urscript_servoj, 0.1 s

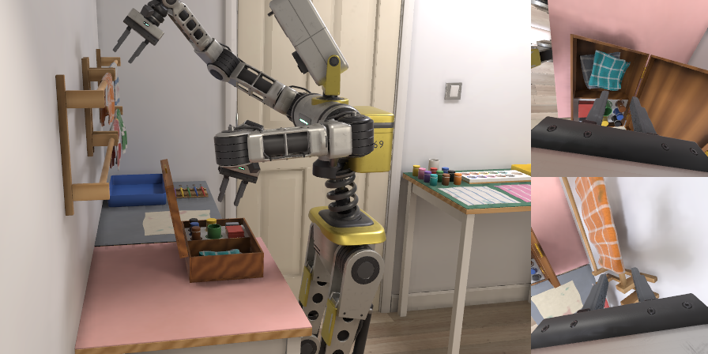R joints 117 29 -65 57 75 -100 -65, 594 -243 627, 61 6 -79, 79 -1 61, 42. L joints 85 1 -95 115 66 -91 23, 311 -75 221, 30 -7 -95, 95 -1 30, 39. Torso joints 486. Base. Camera 572 1535 716, -22 -94 -25, -98 22 2
servoj([2.0457, 0.5135, -1.1380, 0.9956, 1.3011, -1.7374, -1.1362]) # right
rq_move(158) # right
servoj([1.4881, 0.0251, -1.6527, 2.0083, 1.1509, -1.5942, 0.4048]) # left
rq_move(165) # left
set_torso([0.486])
set_base([0.000, 0.000, 0.0000])

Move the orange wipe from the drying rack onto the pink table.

servoj([1.5589, 0.0711, -1.5563, 2.0323, 1.2234, -1.6309, 0.3565]) # left
set_base([0.000, 0.000, -0.0002])
